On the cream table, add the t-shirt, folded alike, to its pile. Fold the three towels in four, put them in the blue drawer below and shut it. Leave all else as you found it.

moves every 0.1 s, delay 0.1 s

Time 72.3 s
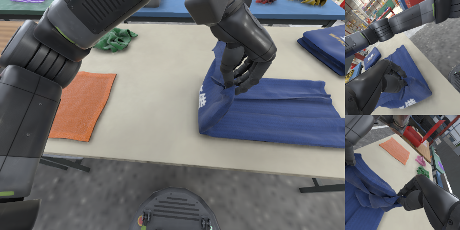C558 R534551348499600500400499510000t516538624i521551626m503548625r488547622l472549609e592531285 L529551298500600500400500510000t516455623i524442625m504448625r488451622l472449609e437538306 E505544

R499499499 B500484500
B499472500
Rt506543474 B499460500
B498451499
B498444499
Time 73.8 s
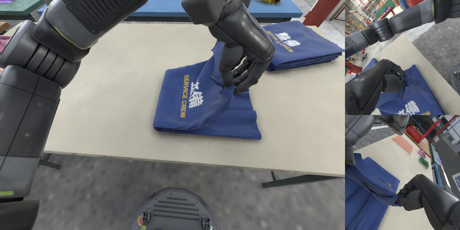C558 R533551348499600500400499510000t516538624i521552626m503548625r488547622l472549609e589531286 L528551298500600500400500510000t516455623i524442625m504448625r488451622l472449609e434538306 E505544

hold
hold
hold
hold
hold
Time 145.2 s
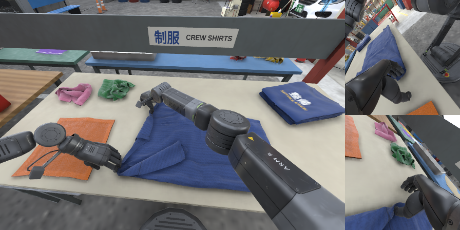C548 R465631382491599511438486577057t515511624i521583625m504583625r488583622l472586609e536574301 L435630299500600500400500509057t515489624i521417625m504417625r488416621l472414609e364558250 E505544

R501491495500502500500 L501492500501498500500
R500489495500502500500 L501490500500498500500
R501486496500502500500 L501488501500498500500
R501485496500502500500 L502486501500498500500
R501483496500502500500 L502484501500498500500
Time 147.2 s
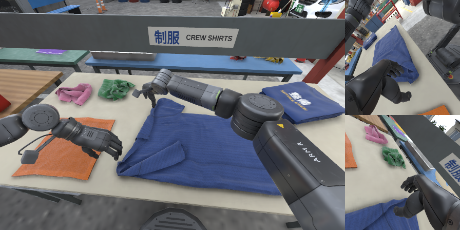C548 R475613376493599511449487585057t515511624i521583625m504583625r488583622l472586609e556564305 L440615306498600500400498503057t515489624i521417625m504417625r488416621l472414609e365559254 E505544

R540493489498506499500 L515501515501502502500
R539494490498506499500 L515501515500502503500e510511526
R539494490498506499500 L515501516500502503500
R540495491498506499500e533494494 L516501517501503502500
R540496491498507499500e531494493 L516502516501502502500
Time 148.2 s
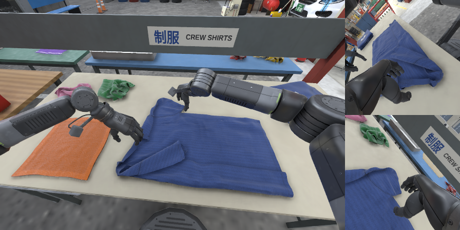C548 R516610367498600506471494595057t515511624i521583625m504583625r488583622l472586609e591560297 L455618324490600501401490510057t515489624i521417625m504417625r488416621l472414609e378571279 E505544

R541501492498508499500 L521505522500500503500
R541502493497508499500 L521506522501500503500
R540502493497508500500 L519507520501500503500
R540503493498508500500 L516508518501500503500
R540502493498508499500 L514508516
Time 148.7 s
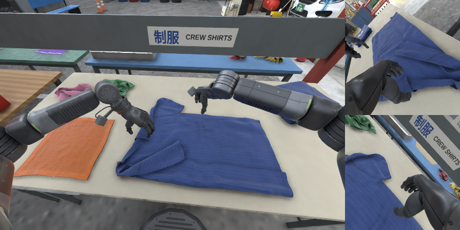C548 R536611363499600502485498599057t515511624i521583625m504583625r488583622l472586609e604561289 L465622335485599501402485510057t515489624i521417625m504417625r488416621l472414609e389575291 E505544

R541502494498509499500e520496484 L510510512501500502500
R540502495498509500500 L505512507
R541502496499511500500 L502514504
R539503495500512500500 L500515503
R532501496500510499500 L500513502
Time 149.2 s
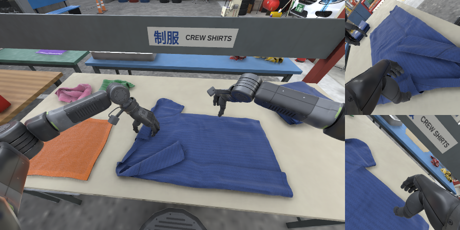C548 R557613361499600500503500600057t515511624i521583625m504583625r488583622l472586609e613561280 L467629339483599502402483510057t515489624i521417625m504417625r488416621l472414609e394578294 E505544

R523500497500507499500 L500510500
R512499499 L500505499
hold
R500499499500500500500
hold
hold
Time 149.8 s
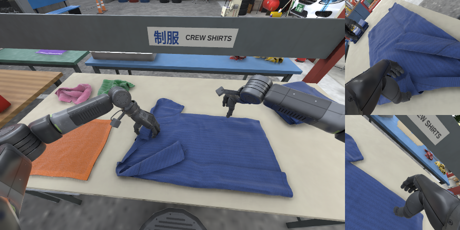C548 R564614360500600500510500600057t515511624i521583625m504583625r488583622l472586609e616561278 L467632340483599502402483510057t515489624i521417625m504417625r488416621l472414609e394579294 E505544

L500499499
hold
R499499499 L499499499
hold
R499499499
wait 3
L494499500
L486499501
L478499501
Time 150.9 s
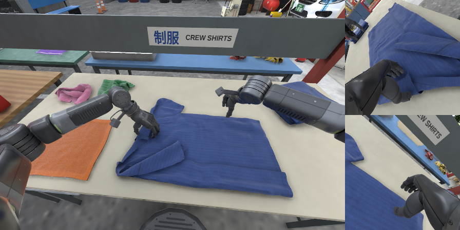C548 R563614360500600500509500600057t515511624i521583625m504583625r488583622l472586609e616561278 L466632340483599502402483510057t515489624i521417625m504417625r488416621l472414609e392579293 E505544

L473499502
L472499502
L472500502
L473500501
L475499501
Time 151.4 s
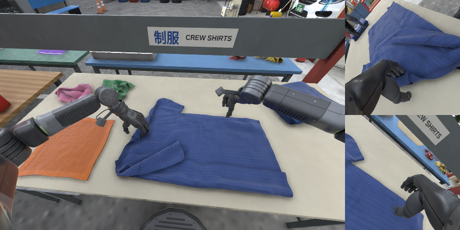C548 R563614360500600500509500600057t515511624i521583625m504583625r488583622l472586609e616561278 L452632341483599502402483510057t515489624i521417625m504417625r488416621l472414609e386577287 E505544

L476499501
L478499501e492493494
L480499501
L481499501
L484499501
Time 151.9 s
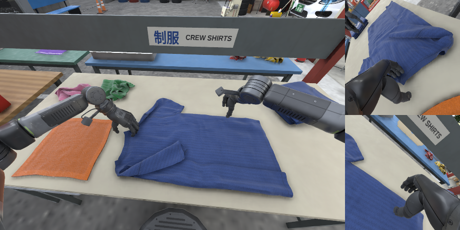C548 R563614360500600500509500600057t515511624i521583625m504583625r488583622l472586609e616561278 L440632342483599502402483510057t515489624i521417625m504417625r488416621l472414609e382575284 E505544

L485499501
L488499500
L490499500
L492499500
L494499500
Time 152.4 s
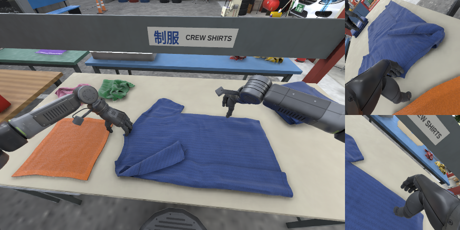C548 R563614361500600500509500600057t515511624i521583625m504583625r488583622l472586609e616561278 L434632343483599502402483510057t515489624i521417625m504417625r488416621l472414609e380574282 E505544

L497498499500499500500
L499496500500497499500
L500492501500495498500
L500488503500495498500
L500483504500494497500
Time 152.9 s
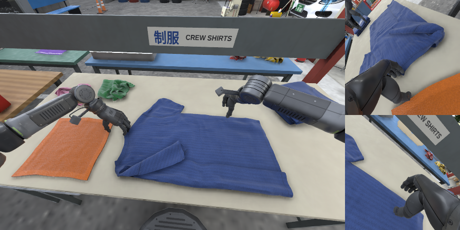C548 R563614360500600500509500600057t515511624i521583625m504583625r488583622l472586609e616561278 L432631344485599501401485505057t515489624i521417625m504417625r488416621l472414609e379573281 E505544

L501480506500494497500
L501477507500494497500
L501476507500494497500
L500479506500495498500
L500485504500497498500
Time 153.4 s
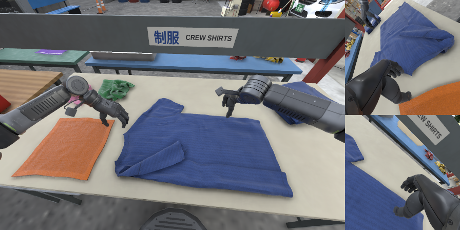C548 R563614360500600500509500600057t515511624i521583625m504583625r488583622l472586609e616561278 L433620347490600499401490495057t515489624i521417625m504417625r488416621l472414609e379571281 E505544

L501491502500498499500
hold
hold
hold
L509499496501497500500
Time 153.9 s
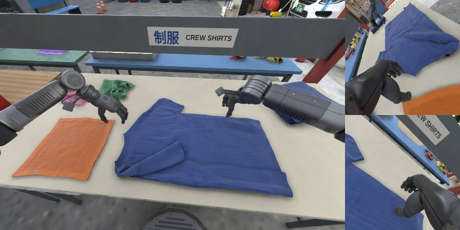C548 R563614360500600500509500600057t515511624i521583625m504583625r488583622l472586609e616561278 L433617348491600499401491492057t515489624i521417625m504417625r488416621l472414609e379570281 E505544

L518498493501493499500
L529497489501489498500
L537496486501486498500e498498498
L541497484501484498500
L541497484501484498500
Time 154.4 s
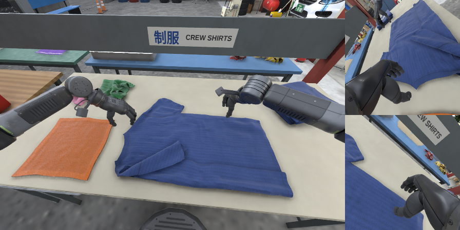C548 R563614360500600500509500600057t515511624i521583625m504583625r488583622l472586609e616561278 L448617343494600499404494472057t515489624i521417625m504417625r488416621l472414609e378570280 E505544

L541498483501484497500
L540498482501484497500
L539499481501483497500
L538499481501483498500
L538499480501484498500
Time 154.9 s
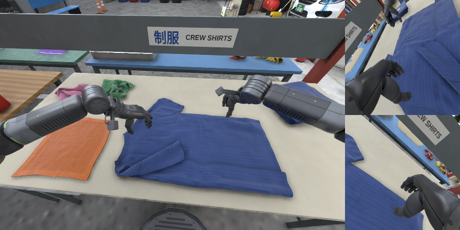C548 R563614361500600500509500600057t515511624i521583625m504583625r488583622l472586609e616561278 L468616334498600500416498446057t515489624i521417625m504417625r488416621l472414609e381573283 E505544

L538499480501484497500
L540501477503484497500
L542503475504485497500e528521519
L544506472505485496500e535526520
L542508472505485496500
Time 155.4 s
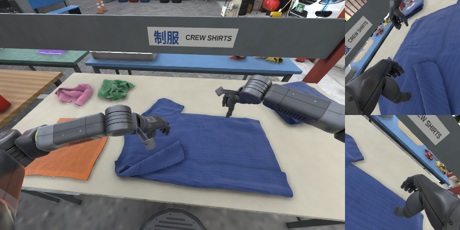C548 R563614361500600500509500600057t515511624i521583625m504583625r488583622l472586609e616561278 L489618322503600505434506425057t515489624i521417625m504417625r488416621l472414609e394583292 E505544

L539510473505485496500
L534511476505485496500
L525515480505486496500
L517518485504488497500
L508520492503493499500
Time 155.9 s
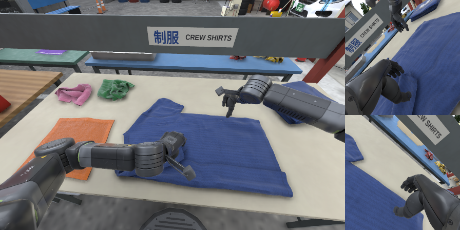C548 R563614360500600500509500600057t515511624i521583625m504583625r488583622l472586609e615561278 L505625311507599514455516412057t515489624i521417625m504417625r488416621l472414609e414600295 E505544

L503520496
L500514498
L499505499
hold
hold
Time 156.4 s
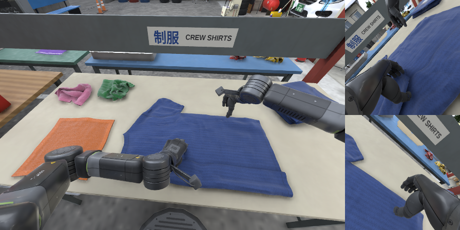C548 R563614361500600500509500600057t515511624i521583625m504583625r488583622l472586609e615561278 L506631310507599516457517411057t515489624i521417625m504417625r488416621l472414609e415603292 E505544

hold
hold
hold
L499499500
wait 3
L497499503500499499500
L495499508e494494502
L492499514500498500500e491491502
L490499518500498500500e490491501
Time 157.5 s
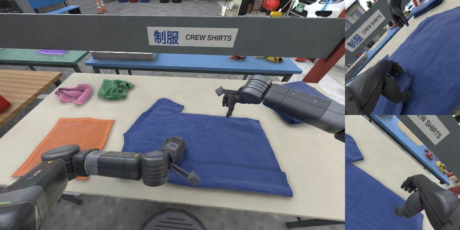C548 R563614361500600500509500600057t515511624i521583625m504583625r488583622l472586609e615561278 L504631314507599516459517411057t515489624i521417625m504417625r488416621l472414609e413601293 E505544

L489499520500498500500
L488500520500498500500
L489499520501498500500
L489499519500498500500
L489499519500497500500
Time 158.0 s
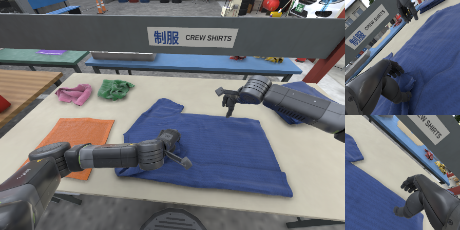C548 R563614361500600500509500600057t515511624i521583625m504583625r488583622l472586609e615561278 L499631325506599516462517409057t515489624i521417625m504417625r488416621l472414609e408598293 E505544

L488499519
L488499519500498500500
L488499519501497500500
L488499520501496500500e493492502
L487499519500496500500
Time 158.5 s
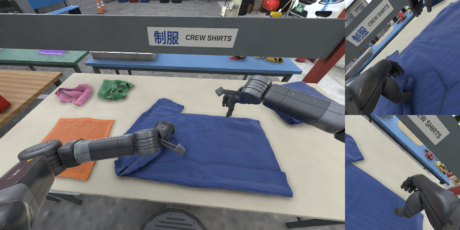C548 R563614361500600500509500600057t515511624i521583625m504583625r488583622l472586609e616561278 L493631335505598517467517407057t515489624i521417625m504417625r488416621l472414609e404595293 E505544

L487499519500496500500
L487499519500496500500
L487499519501496500500
L487499518500496499500
L487500518500495500500
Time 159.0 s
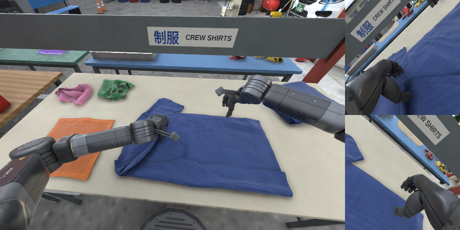C548 R563614360500600500509500600057t515511624i521583625m504583625r488583622l472586609e616561278 L487631345505599517473517405057t515489624i521417625m504417625r488416621l472414609e401592292 E505544

L487499518500495500500
L487499518501496500500
L487499518501496500500
L487499518500496500500
L488497517499497500500
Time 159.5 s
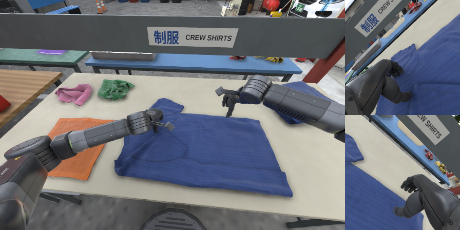C548 R563614360500600500509500600057t515511624i521583625m504583625r488583622l472586609e616561278 L480631355503599517481517403057t515489624i521417625m504417625r488416621l472414609e400591293 E505544

L488495517499497500500
L488493517499498500500e499490505
L489491517498498500500
L488488517498498500500
L489487516498498500500
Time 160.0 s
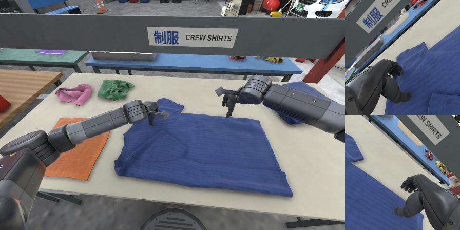C548 R563614360500600500509500600057t515511624i521583625m504583625r488583622l472586609e616561278 L474628364502599514485514402057t515489624i521417625m504417625r488416621l472414609e400587295 E505544

L488486517498498501500
L489486517498498501500
L488486517498498500500
L488488516498498500500
L487489517499498500500
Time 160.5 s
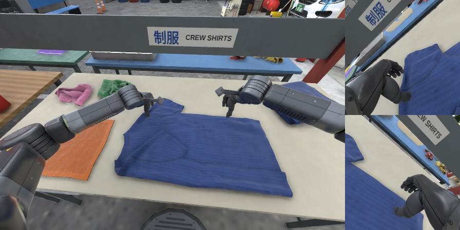C548 R563614360500600500509500600057t515511624i521583625m504583625r488583622l472586609e616561278 L469622373501599510488510401057t515489624i521417625m504417625r488416621l472414609e400583297 E505544

L488491517499498501500
L487493517498499500500
L487494517498499500500
L486494517
L487494517499500500500
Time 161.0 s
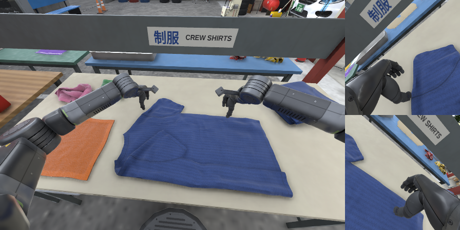C548 R563614360500600500509500600057t515511624i521583625m504583625r488583622l472586609e616561278 L462619383501600507491507401057t515489624i521417625m504417625r488416621l472414609e402579300 E505544

L486494517498500500500
L486495517498500501500
L486495517499500501500
L486496517499500500500e506491507
L485496517498500500500
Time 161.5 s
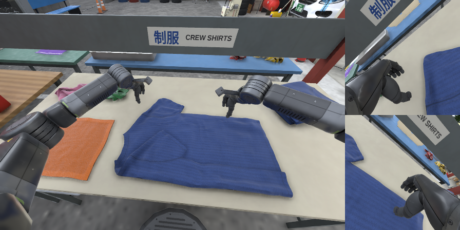C548 R563614360500600500509500600057t515511624i521583625m504583625r488583622l472586609e616561278 L455617391500600504490504401057t515489624i521417625m504417625r488416621l472414609e404577302 E505544

L485496518498500500500
L486497517
L488498514499500500500
L491499509
L495498504
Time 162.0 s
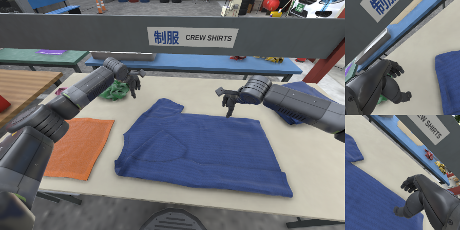C548 R563614360500600500509500600057t515511624i521583625m504583625r488583622l472586609e616561278 L449616400500600500490500400057t515489624i521417625m504417625r488416621l472414609e408573305 E505544

hold
hold
L500499499
hold
B500496500
B500486500
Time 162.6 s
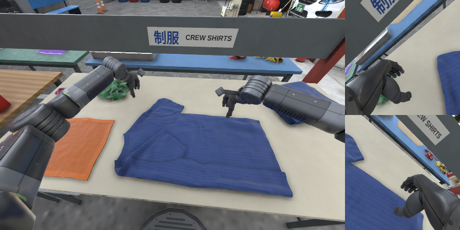C548 R563614360500600500509500600057t515511624i521583625m504583625r488583622l472586609e616561278 L448616401500600500490500400057t515489624i521417625m504417625r488416621l472414609e410573306 E505544

B500471500
B500458500
B500449500
B499445500
B499447500
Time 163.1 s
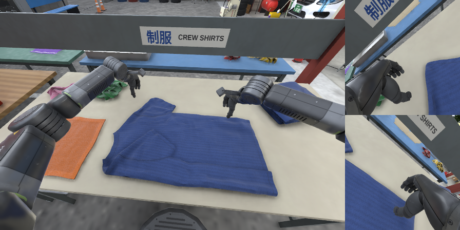C548 R564614360500600500510500600057t515511624i521583625m504583625r488583622l472586609e619561277 L449616401500600500490500400057t515489624i521417625m504417625r488416621l472414609e413572306 E505544

B500454500
B500467500
B500481500
hold
hold
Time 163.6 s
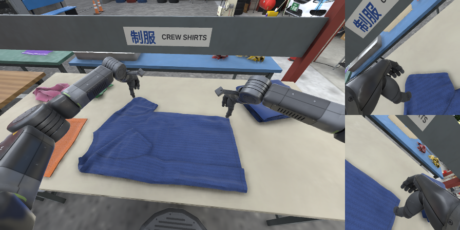C548 R562614360500600500509500600057t515511624i521583625m504583625r488583622l472586609e613561278 L446616401500600500490500400057t515489624i521417625m504417625r488416621l472414609e407573306 E505544

hold
hold
hold
hold
hold
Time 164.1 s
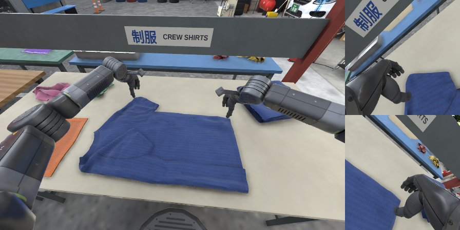C548 R563614360500600500509500600057t515511624i521583625m504583625r488583622l472586609e616561278 L448616401500600500490500400057t515489624i521417625m504417625r488416621l472414609e409573306 E505544

hold
hold
R501503501 L500502500
R503507502 L500505502
R505513504 L501510503
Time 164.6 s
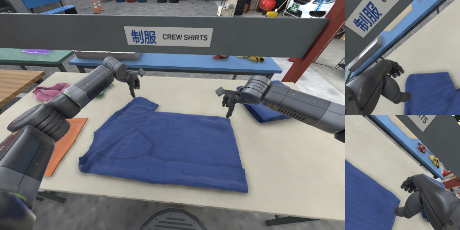C548 R564614361500600500509500600057t515511624i521583625m504583625r488583622l472586609e616561278 L448617401500600500490500400057t515489624i521417625m504417625r488416621l472414609e409573306 E505544

R506517505 L501513504
R506519505 L500515504
R505519504 L500516503
R504519503 L500517501
R502519502 L500518500
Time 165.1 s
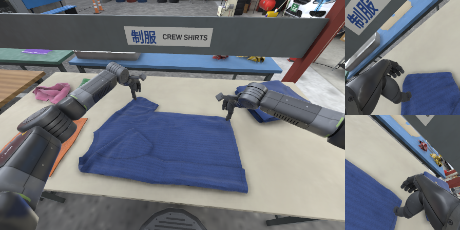C548 R567624363500600500509500600057t515511624i521583625m504583625r488583622l472586609e614566278 L448625403500600500490500400057t515489624i521417625m504417625r488416621l472414609e413576307 E505544

R501519501 L500517500
R500519500 L500518499
R500516499 L500515499
R500511499e497501503 L500511499
R500505499e498500502 L500505499
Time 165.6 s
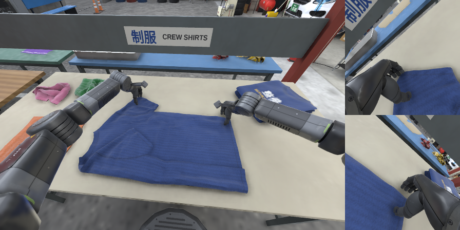C548 R567634364500600500509500600057t515511624i521583625m504583625r488583622l472586609e613570278 L448634403500600500490500400057t515489624i521417625m504417625r488416621l472414609e416580306 E505544

hold
hold
R500503498t500503500i500497500m500497500r500497500l500496500 L500501498t500497500i500503500m500502500r500503500l500503500
R500503496t500505500i500495500m500495500r500495500l500494500 L499501496t500494500i500505500m500505500r500505500l500505500
R500503495i500495500m500495500l500494500 L499502496i500505500r500505500
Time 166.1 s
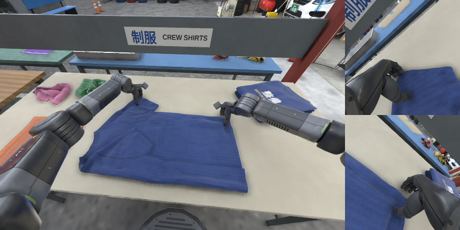C548 R567634365500600500509500600057t515511624i521582625m504582625r488583622l472585609e613570279 L448635404500600501490501400057t515489624i521417625m504418625r488417621l472415609e416580307 E505544

R500503495t501505500i500495500m500495500r500495500l500494500 L499502496t500495500i500505500m500504500r500505500l500505500
R500503495t501505500i500495500m500495500r500495500l500494500 L499502496t500496500i500505500m500504500r500505500l500505500
R500503495i500496500m500495500r500495500l500494500 L499502495t500496500i500505500m500504500r500505500l500505500
R500503496t501504500i500496500m500495500r500495500l500494500 L499502495t500496500i500504500m500504500r500505500l500505500
R500503496t500503500i500496500m500495500r500495500l500494500 L499502495t500496500i500504500m500504500r500505500l500505500
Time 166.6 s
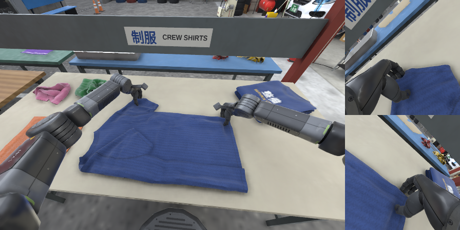C548 R567634363500600500509500600041t515518624i521574625m504573625r488574622l472574609e614570278 L448635402500600501490501400042t515482624i521425625m504425625r488426621l472424609e414581306 E505544

R500503495t500504500i500496500m500495500r500495500l500495500 L499502495t500497500i500504500m500504500r500505500l500505500
R500503495i500496500m500495500r500495500l500495500 L499502495t500497500i500504500m500504500r500504500l500505500
R500503495t501503501i500496500m500495500r500495500l500495500 L499502495t500497500i500504500m500504500r500504500l500505500
R500503495t501503501i500496500m500495500r500495500l500495500 L499502495t501497500i500504500m500504500r500504500l501505500
R500503495t501503501i500496500m500495500r500494500l500495500 L499502495t500497501i500504501m500504501r500504500l501506500
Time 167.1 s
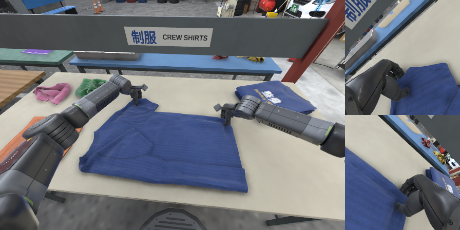C548 R567634361500600500509500600029t514523624i521568625m504566625r488566622l472565609e615570277 L448635401500600501490501400031t515476624i521430625m504431625r488433621l472432609e412581305 E505544

R500503495t500503500i500496500m500495500r500494500l501495500 L499502495i500504501m500504501r500504500l500505500
R501503495t501504500i500496500m500495500r500494500l501495500 L499502495t500497500i500505500m500504500r500504500l500505500
R501503495t501504500i500496500m500495500r500494500l500495500 L499503495t500496500i500507499m500505500r500504500l500505500
R500503495i500496500m500495500r500494500l500495500 L499503495t500495500i500507499m500505500r500504500l500505500
R500503495t500503501i500496500m500495500r500494500l500495500 L499502495m500505500r500504500l500505500
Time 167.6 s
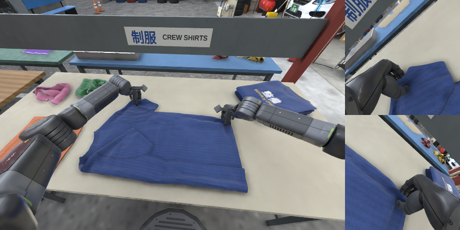C548 R567634360500600500509500600015t515530624i521562625m504558625r488557622l472558609e615570276 L448634399500600501490501400018t515471624i521438625m504438625r488439621l472440609e410581304 E505544

R500503495t500503501i500495500m500495500r500494500l500495500 L499502495t500496500i500504500m500505500r500505500l500505500
R500503496t500503501i500495500m500494500r500494500l500495500 L499502496t500496500i500504500m500505500r500505500l500506500
Rt500504501i500495500m500494500r500494499l500495500 L499502497t500496500m500505500r500505500l500506500
Rt500504500i500495500m500494499 Lt500496500i501504500m500505500r500505500l500505500
Rt500506500i500495500m500495499 Lt500496500i501504500m500505500r500505500
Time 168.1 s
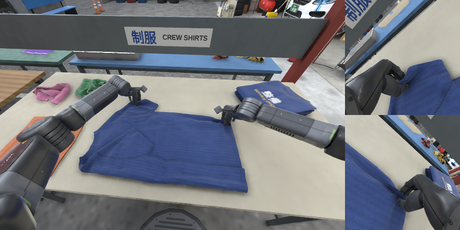C548 R566634359500600500509500600003t515535625i521555626m504551626r488548622l472550609e616570276 L448634398500600501490501400005t515465624i521444625m504446625r488446622l472449610e409582303 E505544

R501504498t500502500i500494500 Lt500495500i500505500m500505500r500505500
Ri500493499 Lt500495500i500505500m500505500r500505500
Rt501512496i500493497m501494497 Lt500494500i500505500m500505500
Rt503530488i499485494m502490495 Lt500498499i500506498
Rt506544476i498478488m502486492 Lt501484495i499508497m501505497
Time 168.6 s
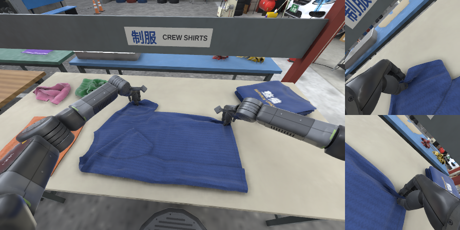C548 R566634359500600500509500600000t515536625i521551626m503550627r488547621l472549609e616570276 L448634398500600501490501400000t515464626i522448626m503450627r488453622l472451609e409582303 E505544

Rt507547472i496475487m501484491 Lt504467486i498516493m501510495
Ri495477487 Lt507452473i497523488m502514492
Ri497476487 Lt507450471i498525487m502514492
hold
hold
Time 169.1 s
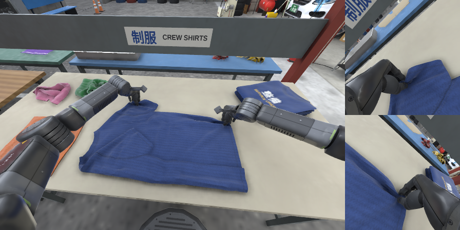C548 R566634359500600500509500600000t514538624i521551626m505550627r488547621l472549609e616570276 L448634398500600501490501400000t514462625i521449626m503452626r488453622l472451609e409582303 E505544

Ri497474486 Li497527486
R501502498 L499500498
R501499498 L499493495
R500495497 L499484492
R500490495 L499472488e485488497
R500485493 L499467485
